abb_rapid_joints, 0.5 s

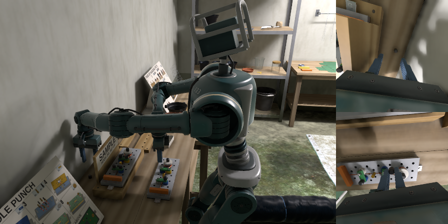R joints 74 17 -97 117 71 -88 93, 295 -5 77, 0 -1 -100, 15 -99 1, 15. L joints 89 10 -108 51 -80 76 -50, 595 93 104, 0 1 -100, 100 0 0, 48. Torso joints 418. Base. Camera 50 1036 781, 17 -90 -40, -98 -18 -2
T_ROB_R: MoveAbsJ [73.6,16.7,-96.6,117.3,71.2,-87.9,93.3], vmax, fine, tool0;
T_ROB_R: g_MoveTo 15.0;
T_ROB_L: MoveAbsJ [89.1,9.7,-107.6,50.8,-79.7,76.0,-50.1], vmax, fine, tool0;
T_ROB_L: g_MoveTo 48.1;
Set_torso [418.2];
Set_base [0.0,0.0,0.0];

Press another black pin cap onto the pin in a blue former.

T_ROB_R: MoveAbsJ [71.9,11.3,-97.4,115.9,69.8,-88.6,96.7], vmax, fine, tool0;
T_ROB_R: g_MoveTo 0.0;
